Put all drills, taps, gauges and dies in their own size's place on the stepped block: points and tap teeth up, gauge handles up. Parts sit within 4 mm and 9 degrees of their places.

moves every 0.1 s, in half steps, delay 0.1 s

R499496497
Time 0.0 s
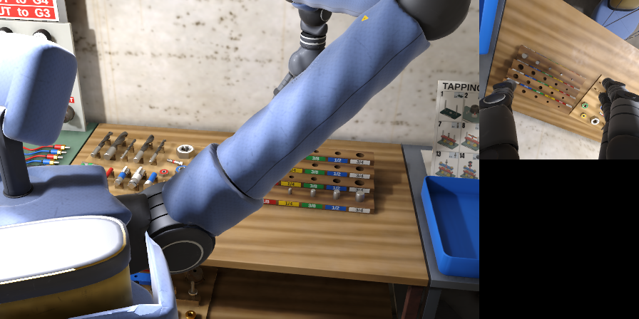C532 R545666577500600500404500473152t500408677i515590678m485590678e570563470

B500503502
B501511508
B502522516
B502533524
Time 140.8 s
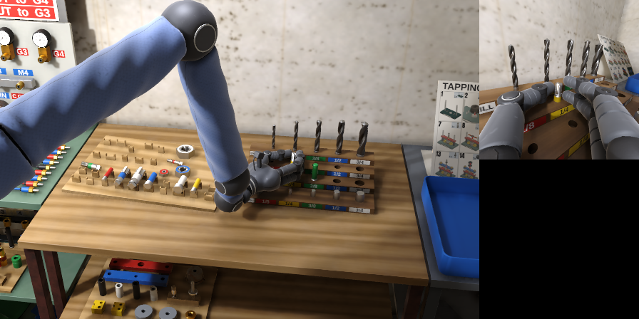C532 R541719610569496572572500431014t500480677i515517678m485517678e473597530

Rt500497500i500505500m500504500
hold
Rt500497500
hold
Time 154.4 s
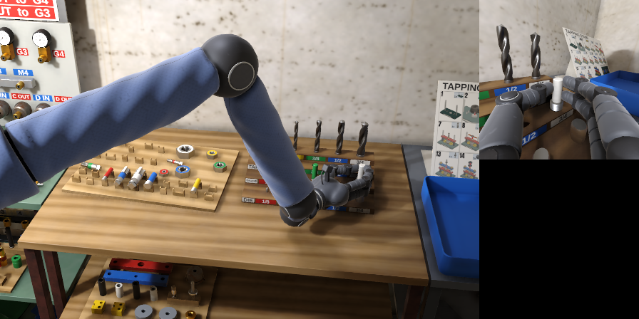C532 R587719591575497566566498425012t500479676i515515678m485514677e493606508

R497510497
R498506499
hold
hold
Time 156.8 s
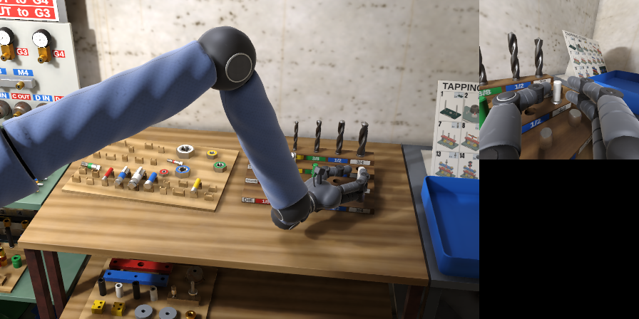C532 R581718586575498566566498425027t500474676i515524678m485524678e492602508

R491482486t500491500i500509500m500509500
R480470475t500484500i500516500m500516500
R457462483496494500500
R433462502492490499500
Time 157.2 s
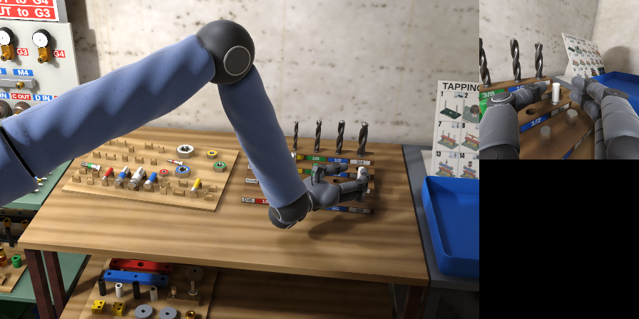C532 R578715583575498566566498425049t500463677i515535678m485534678e491599508

R414470523487486499500e480468514
R408480539487484499500e483474511
R407484546485482501500e481474510
R404488549483482500500e483472504
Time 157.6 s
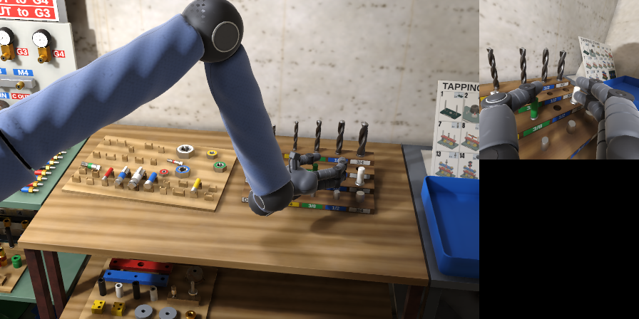C532 R560709589568505573573491432059t500458676i515540678m485540678e486589510

R406486549482480502500
R406488549480480503500
R406486549478480502500
R404488549475478503500e486456482
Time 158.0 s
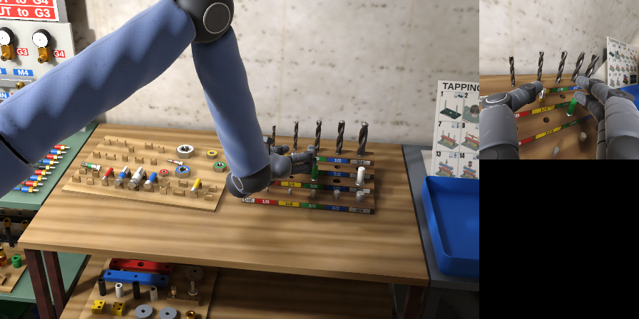C532 R540708600558516580581483444059t500458676i515540678m485540678e481579509

R404490549471478504500e485452479
R407490548470478506500e479452483
R409492546467478507500e474452490
R412496545463480507500e472458496
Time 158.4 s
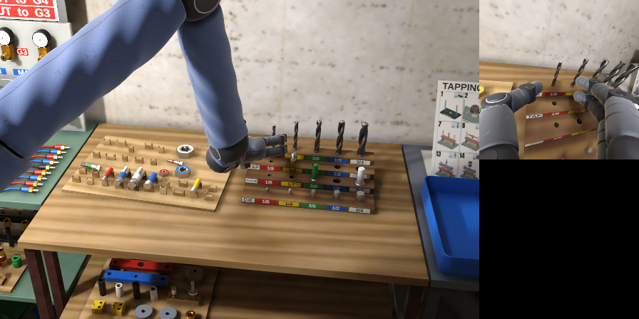C532 R520707611545534582589475462059t500458676i515540678m485540678e477567505

R421496543463480507500
R427498540463480507500
R432500536463482507500
R438500534462484509500
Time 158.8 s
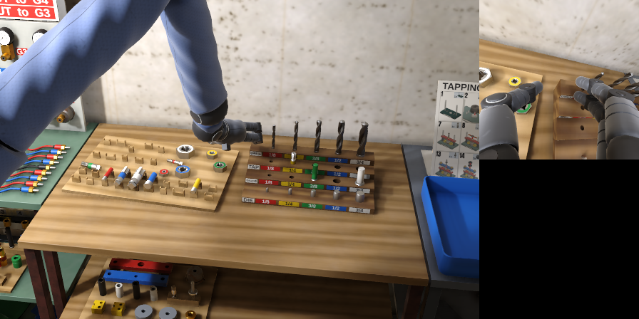C532 R503708620532557576594472482059t500458676i515540678m485540678e469558505

R441502531462484509500
R445500530463484507500
R446502529463484507500
R446504529463482507500
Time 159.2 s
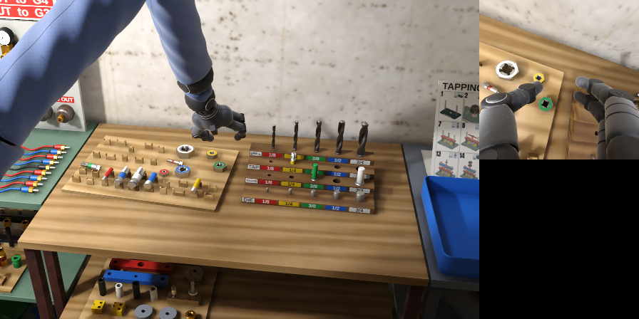C532 R490709627520577560597475500059t500458676i515540678m485540678e461553510

R446504529463482507500
R447504531464482505500
R447504531464482505500
R445506530464484505500
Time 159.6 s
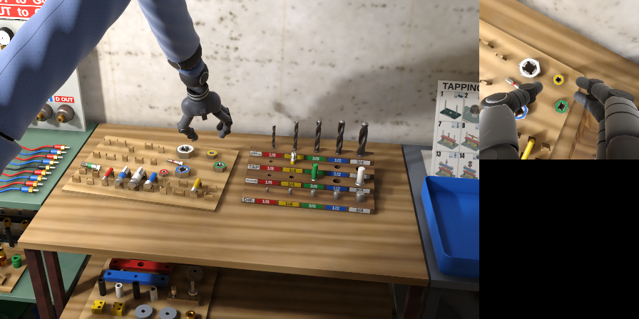C532 R479712634510592539597482519059t500458676i515540678m485540678e453554520

R445504530463482507500
R448506529464482505500e462556577
R453512527466484504500e464564576
R457520522471486504500e465568574
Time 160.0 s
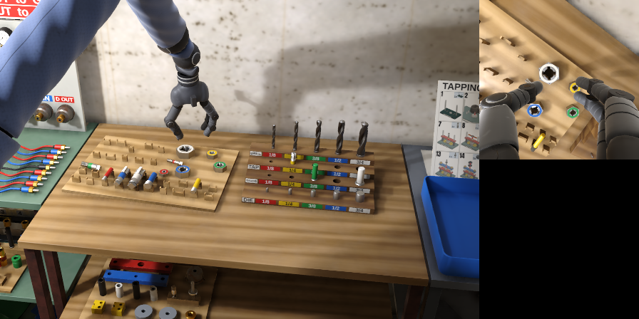C532 R467714641502599513594493534059t500458676i515540678m485540678e443560534

R472526513481490504500e469558559
R486528503490496503500e480546541
R496514499
hold
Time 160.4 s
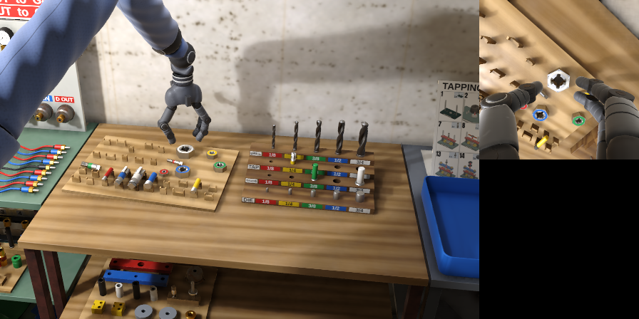C532 R462720643500600500592500540059t500458676i515540678m485540678e436569545

R499496497
hold
hold
hold
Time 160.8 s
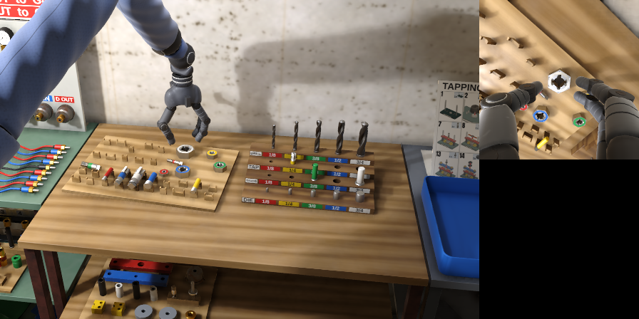C532 R462720644500600501592500540059t500458676i515540678m485540678e436570546

hold
hold
hold
hold
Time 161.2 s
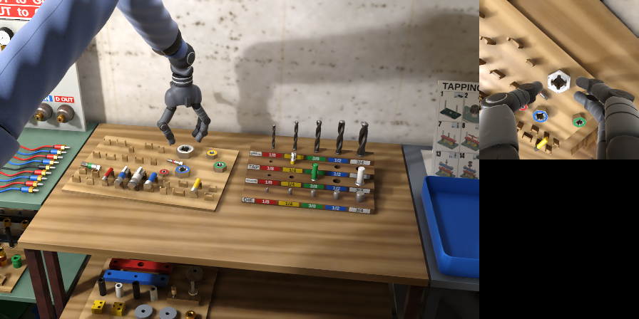C532 R462720644500600501592500540059t500458676i515540678m485540678e436570546

R501494496
hold
R500496496
hold
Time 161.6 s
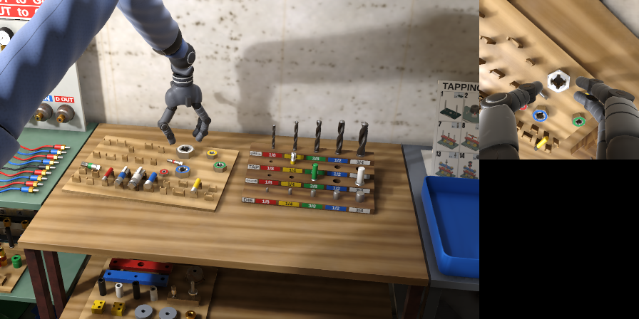C532 R462720644500600501592500540059t500458676i515540678m485540678e436570546

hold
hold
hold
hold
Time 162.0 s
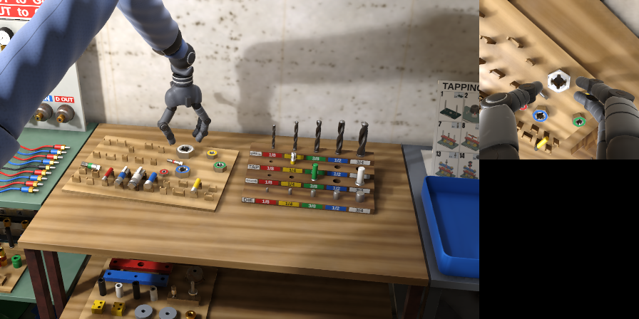C532 R462720643500600501592500540059t500458676i515540678m485540678e436570546

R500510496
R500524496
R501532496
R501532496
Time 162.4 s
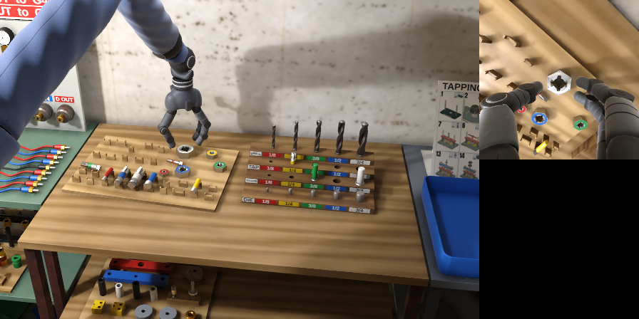C532 R462724643500600501592500540059t500458676i515540678m485540678e436571547

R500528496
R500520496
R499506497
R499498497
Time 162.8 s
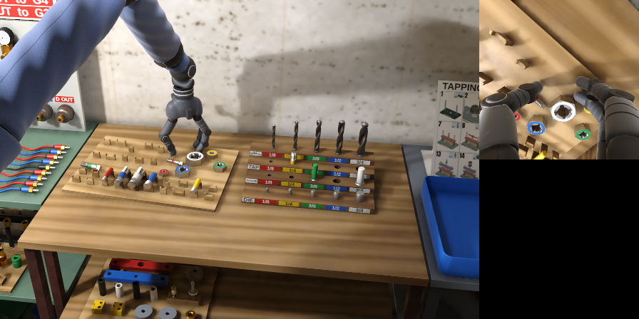C532 R462730643500600501592500540059t500458676i515540678m485540678e437575548

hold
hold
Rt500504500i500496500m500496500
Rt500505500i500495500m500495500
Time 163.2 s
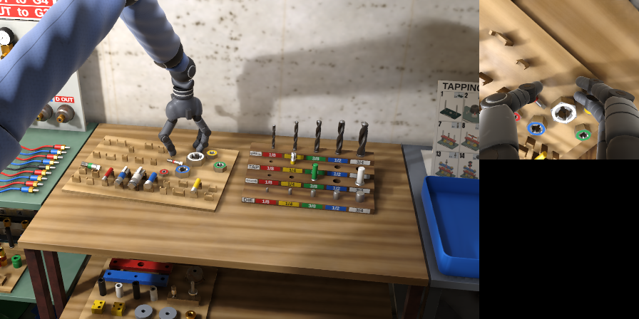C532 R462730643500600501592500540059t500458676i515540678m485540678e437576549

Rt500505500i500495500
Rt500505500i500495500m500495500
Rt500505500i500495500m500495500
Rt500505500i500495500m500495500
